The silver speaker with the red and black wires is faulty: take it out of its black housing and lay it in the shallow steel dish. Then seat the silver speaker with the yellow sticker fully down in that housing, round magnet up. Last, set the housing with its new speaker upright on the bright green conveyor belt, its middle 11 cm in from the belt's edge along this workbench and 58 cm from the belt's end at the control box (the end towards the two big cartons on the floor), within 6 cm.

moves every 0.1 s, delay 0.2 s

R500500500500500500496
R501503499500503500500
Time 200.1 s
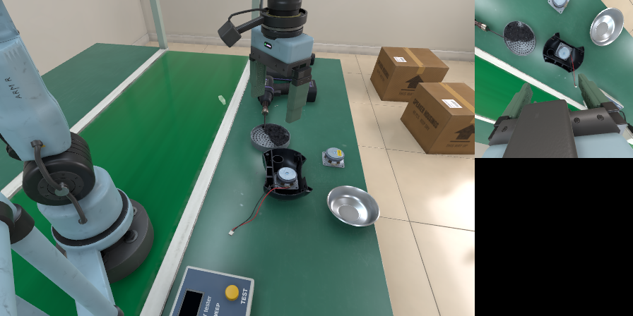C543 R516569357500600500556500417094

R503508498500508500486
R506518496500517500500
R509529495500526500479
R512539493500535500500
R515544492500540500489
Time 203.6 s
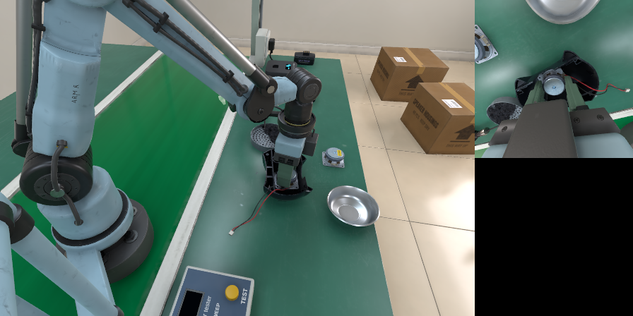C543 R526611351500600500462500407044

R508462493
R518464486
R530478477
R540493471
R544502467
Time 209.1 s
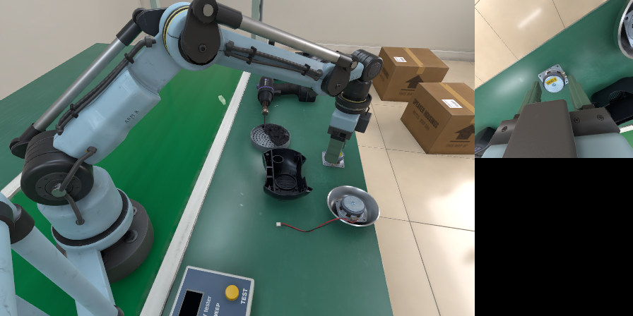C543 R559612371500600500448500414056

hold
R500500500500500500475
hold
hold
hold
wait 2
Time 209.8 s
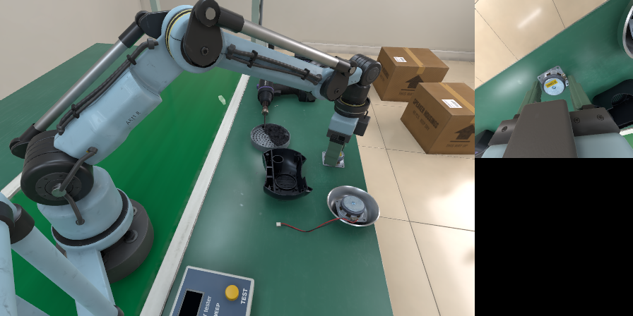C543 R559613371500600500448500414055

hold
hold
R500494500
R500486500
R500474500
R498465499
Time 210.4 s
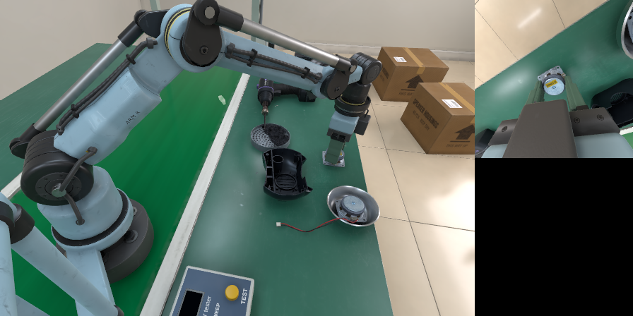C543 R559612371500600500448500414044

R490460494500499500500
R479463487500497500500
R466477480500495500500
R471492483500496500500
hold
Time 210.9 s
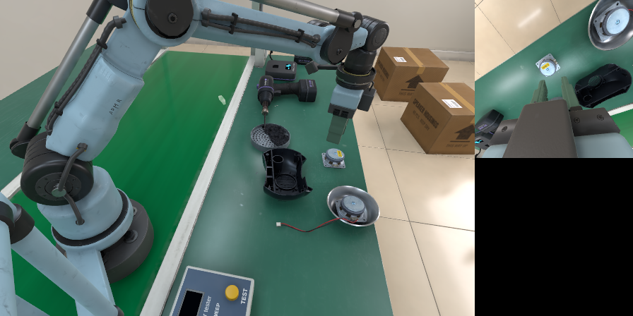C543 R553595367500600500451500413031

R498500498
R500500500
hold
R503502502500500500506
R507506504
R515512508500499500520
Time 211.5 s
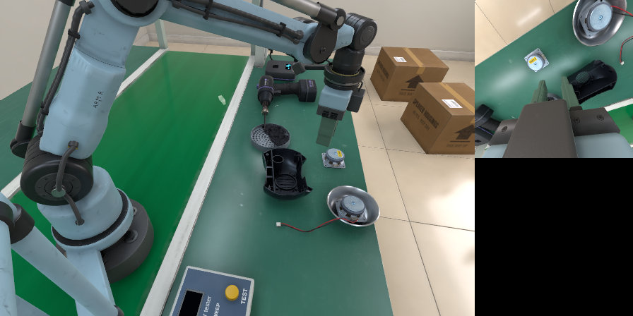C543 R547594364500600500453500412031

R523518512500498500500
R525519513500498500510
R520516511
R512510507500499499500
hold
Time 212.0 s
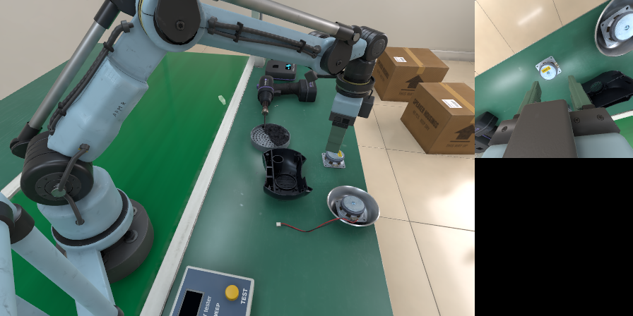C543 R557601369499600500455499411056

hold
hold
R500505499
R500511500
R500518500
R500521500
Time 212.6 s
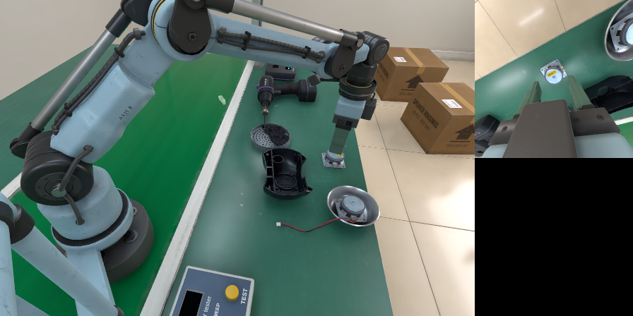C543 R559603370500600500455500410056

R500520500
R500515500
R500508500
hold
hold
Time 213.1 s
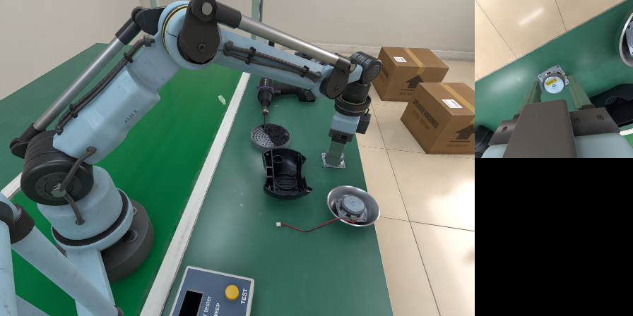C543 R559613370500600500455500411056

R500500500500500500475
hold
hold
hold
hold
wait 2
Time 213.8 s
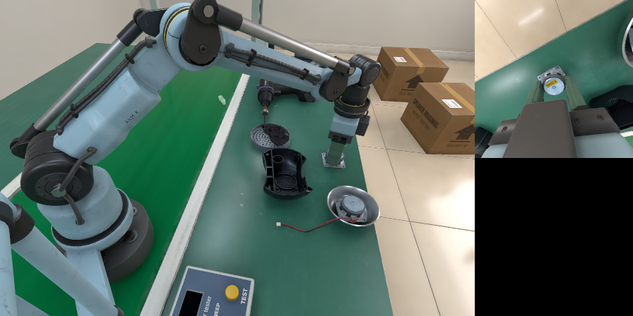C543 R559613370500600500455500411044

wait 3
R500494500
R500487500
R500475500
R499464499
R490460494500499500500
R479463488
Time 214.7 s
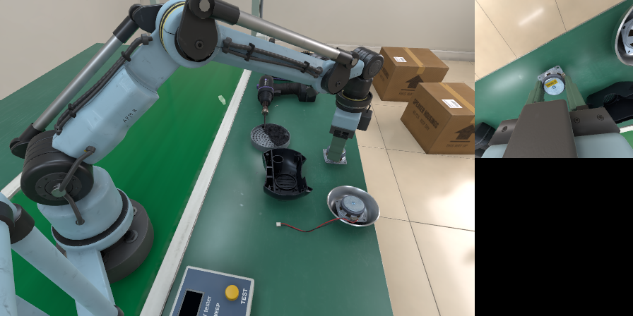C543 R559608370500600500455500411044

R466477481500498500500
R458491476500497501500
R453499473500497501500
R453501474500497501500
R456505476
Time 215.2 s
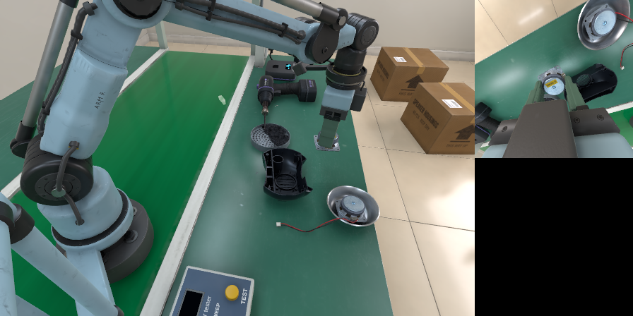C543 R546594363501600500458500409044

R463510479500498501500
R477513487
R489512494499499500500
R497507498
hold
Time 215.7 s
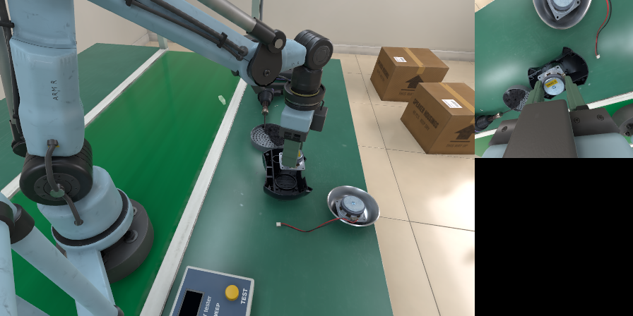C543 R527597352500600501461500408044

hold
R500500500
hold
R500504500
R501510500
R501516500
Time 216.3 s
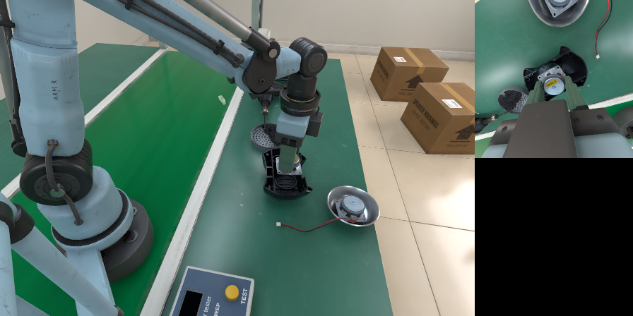C543 R526599351500600500462500408044

R500520500
R499520500
R500517500
R500512500
R500509500
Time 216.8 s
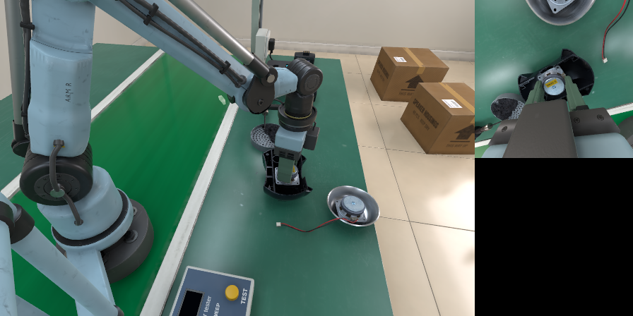C543 R526608351500600500462500408044

R500506500
hold
hold
R500502500500500500510
R500502500500500500508
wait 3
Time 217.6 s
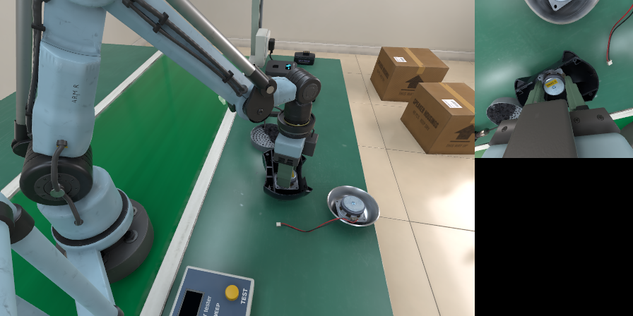C543 R526611351500600500462500408044

hold
R500499500
R500494500
R500487500
R500477500500501500500
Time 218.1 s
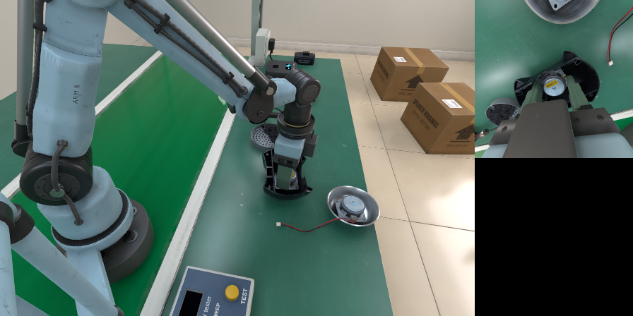C543 R526612351500600500462500408052

R500471500500504500510
R499476500501517500500
R498487500501531500521
R498496500500540500500
R498499500500542500511
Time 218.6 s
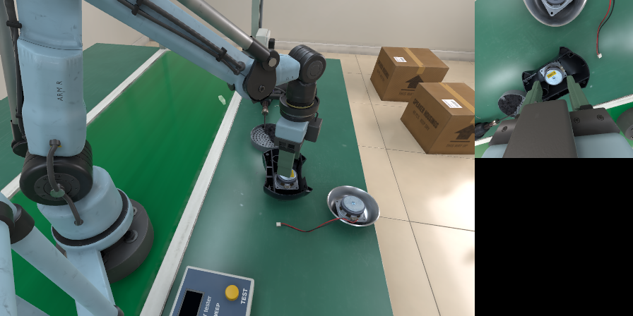C543 R526601351500600500453500412057

R498500501500543500500
R497500501500542500509
R497500500500539500500
R498500500500534500500
R499500500500525500500
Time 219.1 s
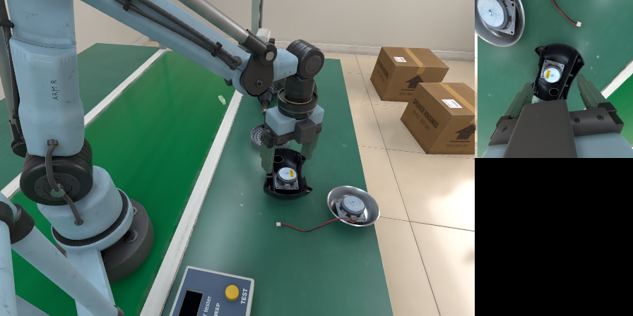C543 R525600351500600500406500465091

R499500500500516500500
R499500500500508500500
hold
hold
R501505500
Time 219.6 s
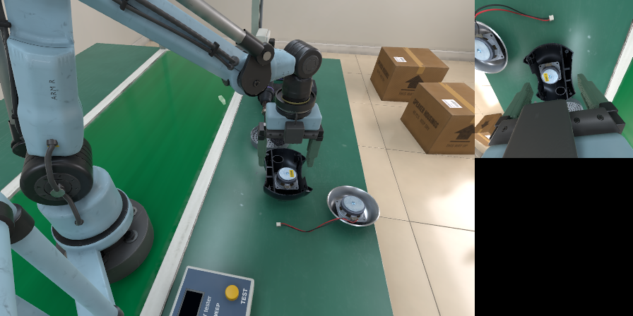C543 R524600351500600500400500504091

R501510500
R501517500
R500522500
R500524500
R500523500
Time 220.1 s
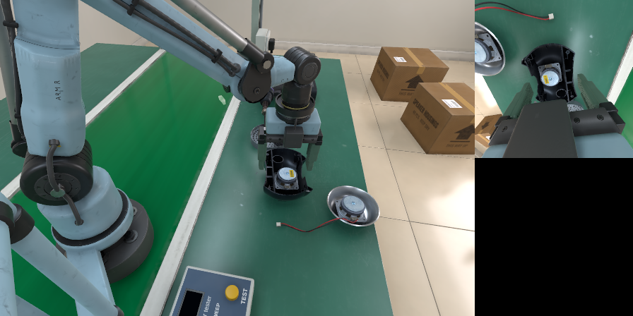C543 R524604351500600500400500504091

R500519500
R500514500
R500507500
hold
hold
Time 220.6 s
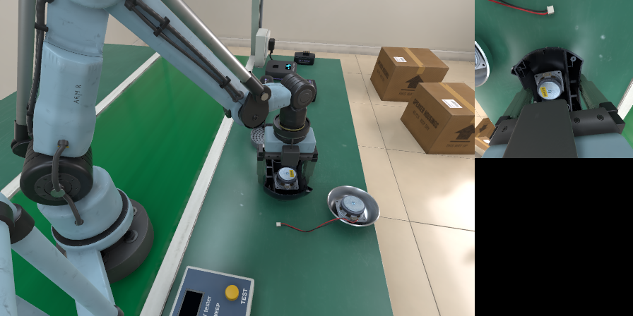C543 R524614351500600500400500504091

R500500500500500500488
hold
hold
hold
hold
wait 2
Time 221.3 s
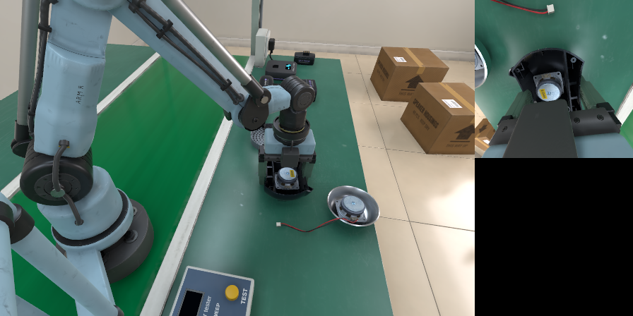C543 R524615351500600500400500504085

R500500500500500500493
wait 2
R500493500
R500485500
R498471502500499500500
R493461506500497500500
R481464517500492500500
R468475527500487500500
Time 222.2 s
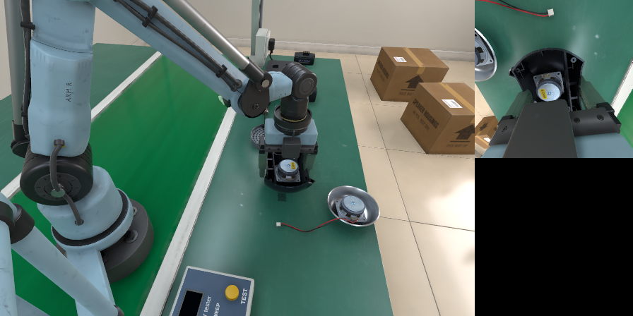C543 R524607352500600500400500503085

R460488535500484500500
R457496537500483501500
R457500537500482501500
R456500538501482501500
R456500538501482500500
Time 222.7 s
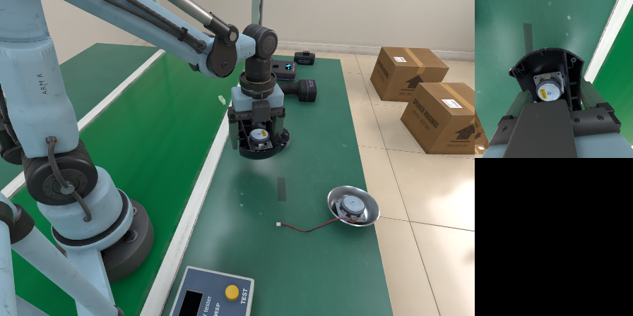C543 R506598367500600499402500478085

R456500538500483500500
R457501538500483501500
R457501538500482501500
R456500539501482501500
R456500539501482500500
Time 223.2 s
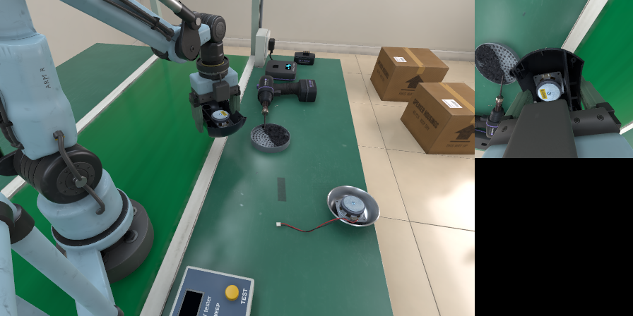C543 R484598386500600499414500449085

R457503538501482500500
R458508537500483501500
R465519530500486501500
R474529523500490501500
R487528512501494500500
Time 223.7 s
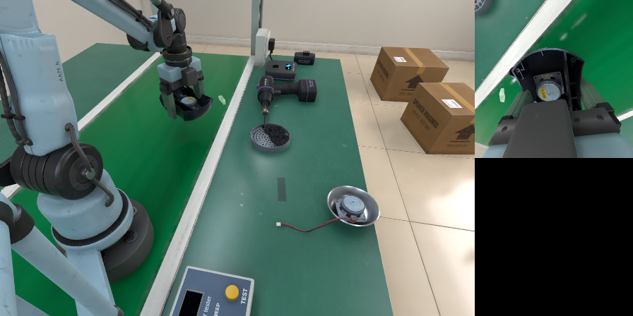C543 R462600405500600499434500425085

R495520505
R500510501
hold
hold
hold
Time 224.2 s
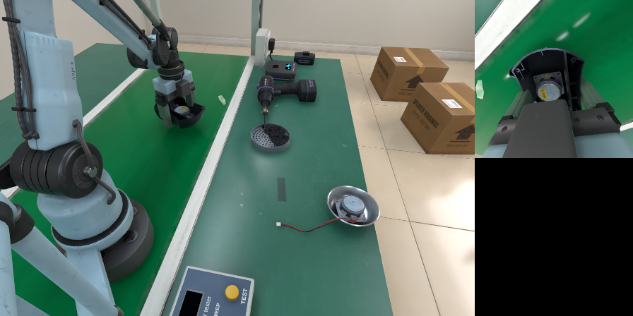C543 R457611409500600500439500420085

R500503500
R500506500
R500508500
R500509500
R500509500
R500508500500500500510
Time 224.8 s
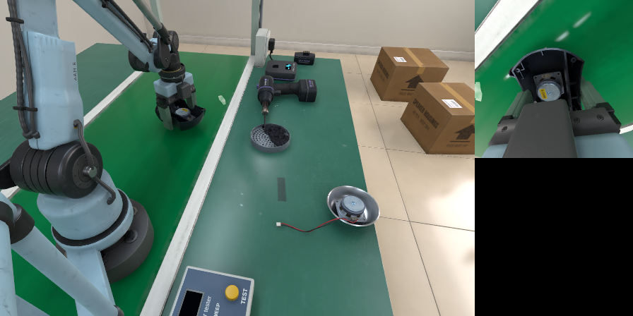C543 R457613409500600500439500421085

hold
hold
hold
hold
hold
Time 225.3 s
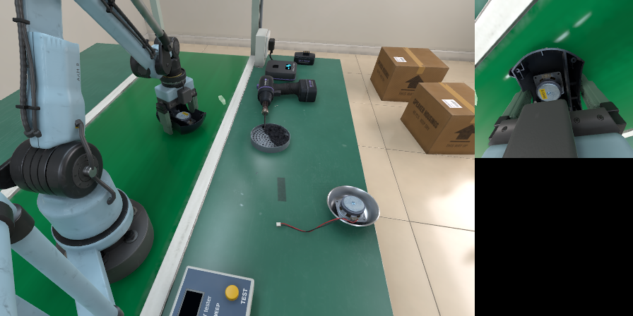C543 R457616409500600500439500421094

R500495500
R500488500
R500477500
R500467500
R500457500
R500453500
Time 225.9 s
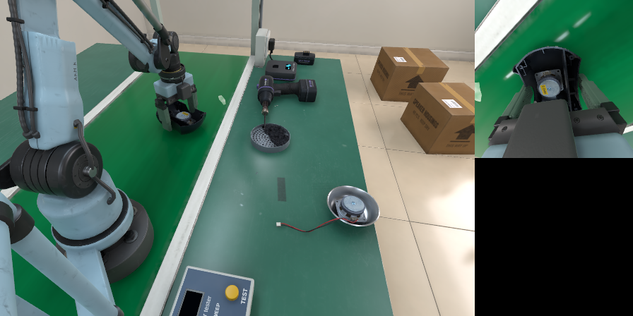C543 R457611409500600500439500421094

R500455500
R500461500
R500472500
R500482500
R500492500
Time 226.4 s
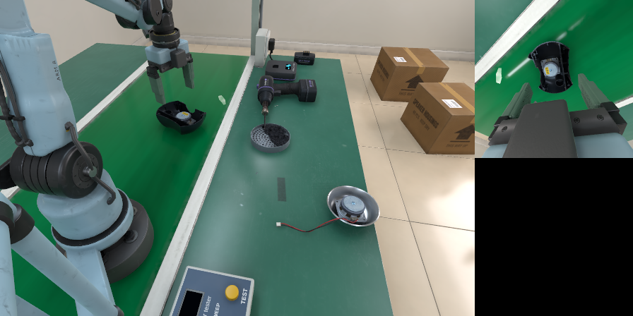C543 R457589409500600500439500421094

hold
R500500500
hold
hold
hold
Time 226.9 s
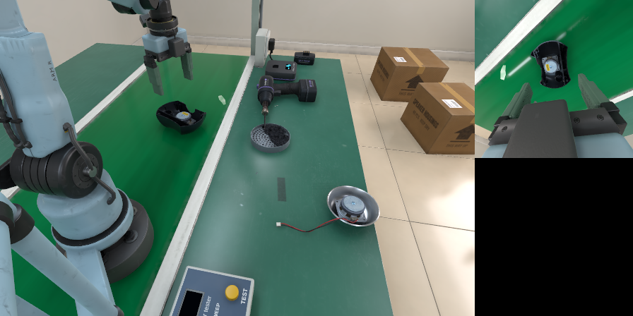C543 R457584409500600500439500421094

hold
hold
hold
hold
hold
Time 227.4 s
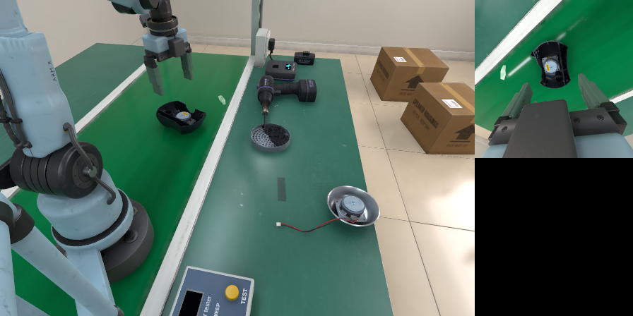C543 R457584409500600500439500421094

done
